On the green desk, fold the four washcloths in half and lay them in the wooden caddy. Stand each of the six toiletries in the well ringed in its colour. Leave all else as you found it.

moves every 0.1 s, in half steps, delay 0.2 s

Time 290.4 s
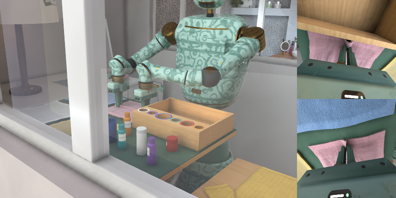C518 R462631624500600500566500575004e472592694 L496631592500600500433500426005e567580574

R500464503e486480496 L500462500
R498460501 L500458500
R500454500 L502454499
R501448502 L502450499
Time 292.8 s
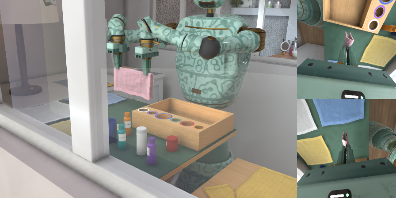C518 R462582625500600499567500575004e456551694 L498582593500600500433500426005e562547566

hold
hold
hold
hold
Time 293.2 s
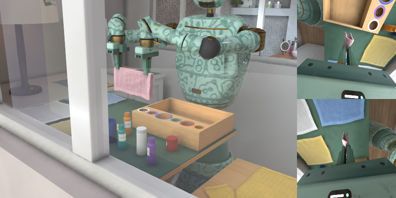C518 R462582625500600499567500575004e456551694 L498582593500600500433500426005e562547566

hold
hold
hold
R509498495 L510498494
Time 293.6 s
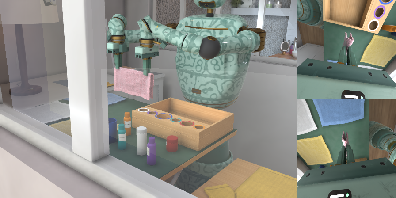C518 R462582625500600499566500575004e456551694 L498582593500600500433500426005e562547566

R519496489 L521498488
R530496483 L531498481
R537496479 L539496478
R545496475 L546496474
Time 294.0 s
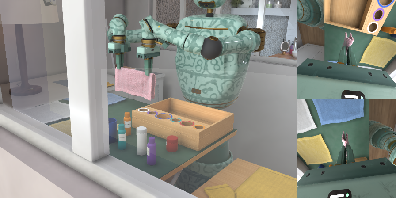C518 R465582624500600499567500575004e456551692 L500582592499600500433500426005e564547564

R552496472 L551496470e539500462
R556496471 L557496468e547504460
R558498469 L558496467
R558496469 L558498467
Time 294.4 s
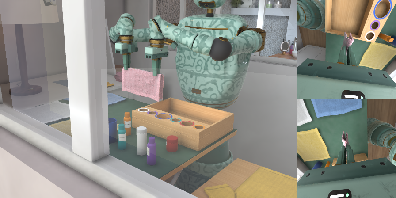C518 R475582618500600499567500575004e456549686 L510582586499600500433499426005e571547556

R558498469 L558500469
R559498468 L559498468
R561498467 L561498467e554500470
R565498466 L566498463e562504471
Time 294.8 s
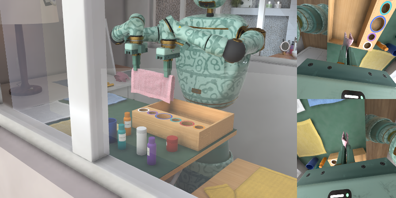C518 R487581611500600499567501575004e458547676 L522581579499600500433499426005e583547548

R571500463 L570500462e572502471
R574498464 L574500461e575500474
R575500465 L576500462e576502478
R572498465 L571498463e577500482
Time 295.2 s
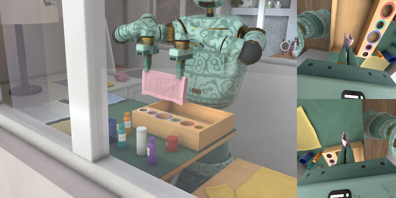C518 R500581603500600500567500575004e462545664 L536581571499600500433499426005e597548541

R567498467 L567498467e573490488
R560500472 L562500471e570484490
R556500476 L555500475e561488495
R549500480 L547500478e551496499
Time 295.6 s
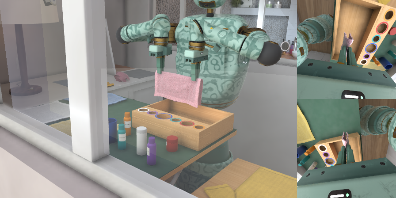C518 R515581596500600500567500575004e469543651 L551581563499600500433499426005e613548537

R544500484 L544500481e545500501
R542502485 L541502484e545502501
R540504485 L540504485499500498500e539504503
R535506489 L537506487
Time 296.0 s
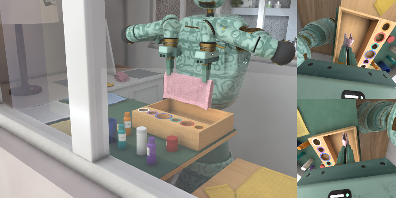C518 R525581591500600499567500575004e475542643 L561582559499600500433500426005e625547536

R532508491 L532508488
R525508495 L526508494
R518510500 L520510499
R515514506 L515514503
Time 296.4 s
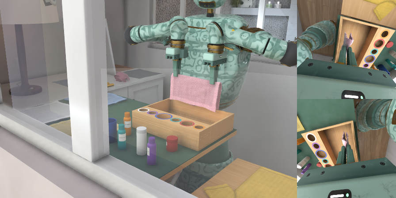C518 R532583588500600499567500575004e480543638 L568583556500600500433500426005e634549537

R512518508 L511518507
R511524509 L511524509
R509530511 L511528509
R509532511e503532500 L511532509
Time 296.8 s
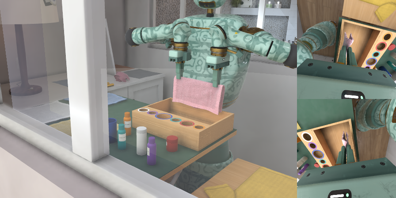C518 R535586589500600499567501575004e482544636 L571587557500600500433500426005e638550537

R508532509 L509532508
R506532508 L505530506
R505530506 L504530505
R501526504 L501526502
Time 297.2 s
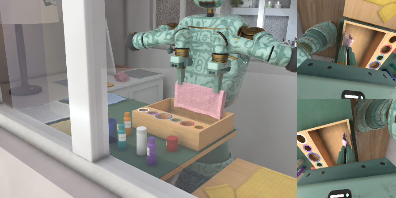C518 R537593591500600499566501575004e482550636 L573593558500600500433500426005e640554538

R500524503 L501522502
R500520503 L500518500
R498518501 L500518500
R496514498 L497514497
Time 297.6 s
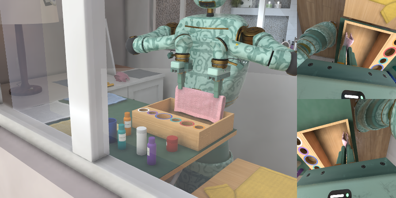C518 R538599591500600499567500575004e482555637 L573599559500600500433500426005e641558539

R493512495 L496510495
R491508492 L492508491
R488508489 L490508488
R487508488 L488508486
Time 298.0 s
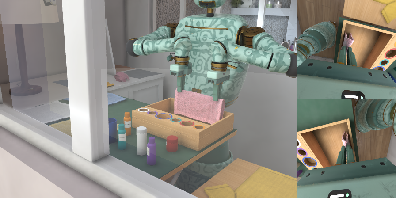C518 R537602590500600499566500575004e482557637 L572602558500600500433500426005e641560540

R487510488 L487510485
R486510486 L487510485
R487510485 L487510485
R486512483e506522500 L486512483
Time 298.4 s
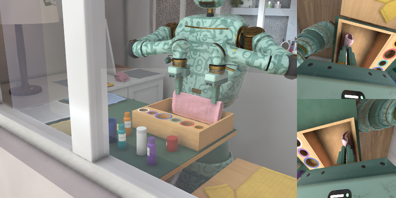C518 R534604587500600499566500575004e483559638 L570604555500600500433500426005e640561540

R484516485e506522500 L484516482
R484520485 L483520483
R483522483 L483520483e487524503
R483524483 L484522482
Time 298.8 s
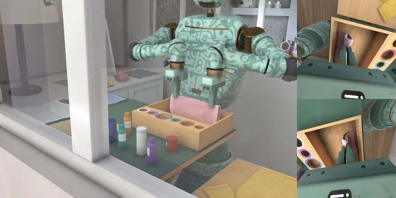C518 R531607584500600500566500575004e484563638 L566607551500600500433500426005e637564540

R482524481 L484524482
R483524480 L483524483
R484526482 L484524482
R483524483500500500500 L483524480
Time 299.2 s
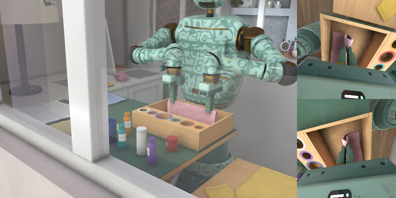C518 R527612580500600500567500575004e485567638 L563612547500600500433500426005e634568540

R483524483 L483524483
R482524481 L483524483
R484524482 L484524482
R486524483 L484524482
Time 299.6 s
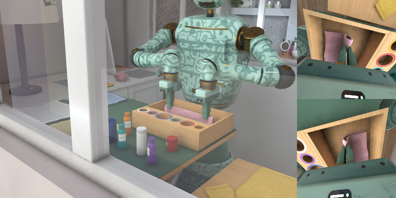C518 R524617576500600500567500575004e487570638 L559617543500600500433500426005e631572541

R486522483 L486522483
R487520485 L487520485
R488518486 L488518486
R487516488 L488518489
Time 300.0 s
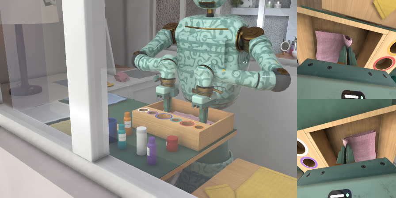C518 R520623572500600500567500575004e489573637 L556623540500600500433500426005e628575542

R488516489 L490516488
R492512491 L492510491
R495508494 L495506494
L497504497
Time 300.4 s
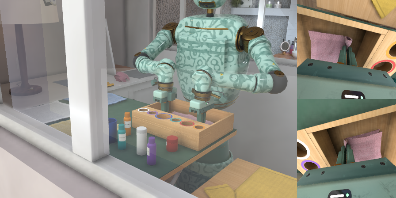C518 R518626569500600500567500575004e491575637 L553626537500600500433500426005e625578543

hold
hold
hold
R500500500500500500510 L500500500500500500505
R500500500500500500506
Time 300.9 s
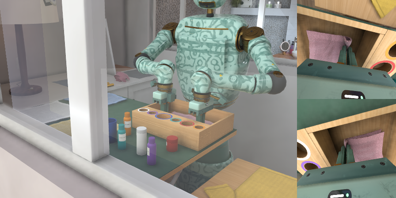C518 R517627569500600500567500575004e492575636 L553627536500600500433500426005e625578544

hold
hold
hold
hold
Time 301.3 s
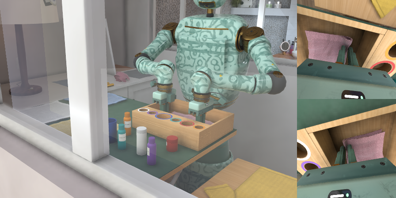C518 R517627568500600500567500575010e492576636 L553627536500600500433500426010e625578544

R501500502500500500512 L501498502500500500511
hold
hold
R498498501
hold
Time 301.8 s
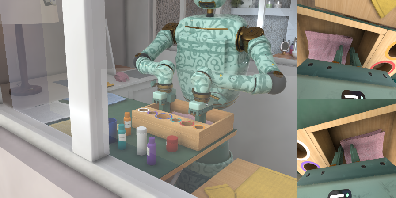C518 R517627569500600500567500575022e492576636 L553627536500600500433500426021e625578544

R500498500
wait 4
R500498500500500500504 L500498500500500500504
R500494500 L499494498
R500486500 L499486498
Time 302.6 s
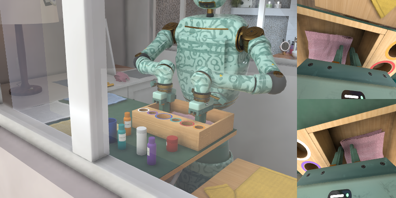C518 R517627568500600500567500575022e492575636 L553627536500600500433500426021e625578544

R500478500 L500478500
R498470501 L500470500
R498464501 L500464500
R500460500 L498460501500500500503
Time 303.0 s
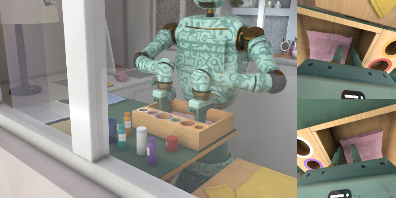C518 R517625568500600500567500575026e491574636 L553625536500600500433500426025e624577543

R500460500 L498460501
R500458503500500500507e495482497 L500460503500500500504
R498460507 L498460507
R496462511500500500508 L496460511500500500508
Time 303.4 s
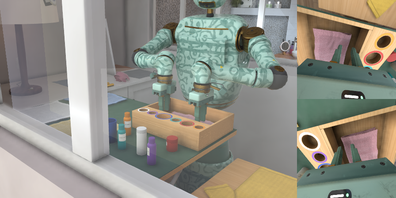C518 R517617568500600500567500575026e490569635 L552617536500600500433500426028e624572541

R494462515 L494462515
R493466516500500500505 L496466517500500500505
R494474515 L496472514
R496484511 L498484510
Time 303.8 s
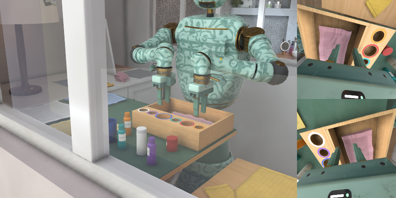C518 R516608570500600500567500575041e487565636 L552609538500600500433500426041e623567539

L498494504
L500498503
hold
hold
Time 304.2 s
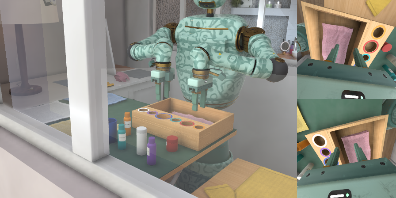C518 R515605572500600499567500575046e484562637 L551605540500600500433500426046e622564538

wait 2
B500494500
B500483500
B500470500
B500459500
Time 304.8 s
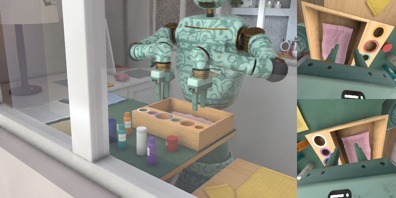C518 R515605572500600500567500575046e484562637 L551605540500600500433500426046e621564539

B500450500
B500444500
B499440500
B499439500
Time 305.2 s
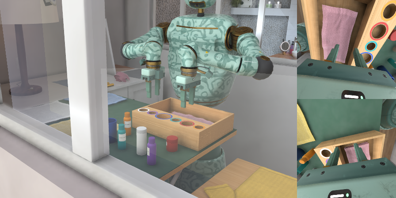C518 R503605584500600500567500575046e472562648 L538605551500600500433500426046e609564550

R500498503 B500441499
B500446499
B500453500
B500463500
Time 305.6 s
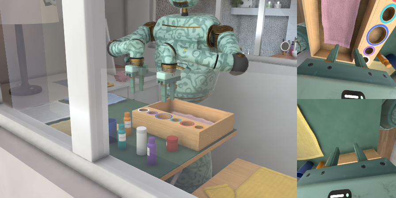C518 R484605601500600499567500575046e453562665 L519604569500600500433500426046e591564567

B500474500
B500486500
hold
hold
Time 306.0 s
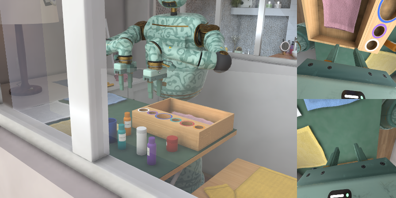C518 R471605612501600499567500575046e441562676 L507605580500600500433500426046e578564578

hold
hold
R498498504 L498498504
R492500509 L492500509
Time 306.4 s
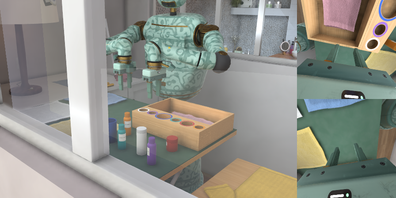C518 R471605612500600500567500575046e440562677 L506605580500600500433500426046e577564579

R481500518 L481500518
R469502531 L469500529
R461502538500502500500 L461500538
R455502543 L457502545
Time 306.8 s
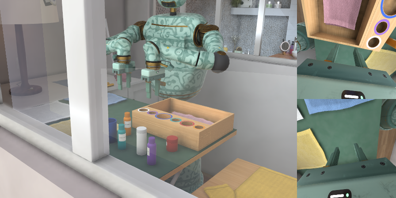C518 R469605614500600500567500575046e438563679 L504605582500600500433500426046e575564579

R451502547 L451502547500502500500
R449504551 L446502551
R447504552e464510557 L446504554
R446504554500502500500e465512558 L446506554e437508519
